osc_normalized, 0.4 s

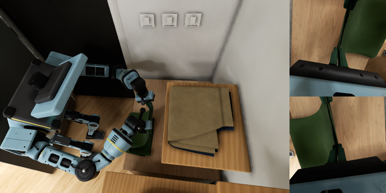R 670 -35 776, 29 29 -91, 95 1 31, 5. L 667 98 786, 31 -22 -92, -95 -2 -32, 4. Base. Camera 795 -425 1817, -15 50 -86, 99 11 -10

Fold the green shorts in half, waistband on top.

[0.066, 0.005, -0.134, 0.011, 0.110, 0.007, 1.00, 0.067, 0.001, -0.141, 0.002, 0.111, -0.002, 1.00, 0.000, 0.000, 0.000]
